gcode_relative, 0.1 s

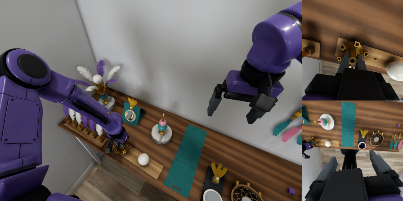R 401 -138 447, 0 0 -100, 0 -100 0, 94. L 399 255 52, 0 0 -100, -17 -99 0, 22. Base. Camera 128 20 741, 66 17 -73, 24 -97 0

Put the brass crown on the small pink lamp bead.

T2 G91 G1 X0.0 Y0.0 Z4.0 A0.0 B0.0 C0.0 S15.9
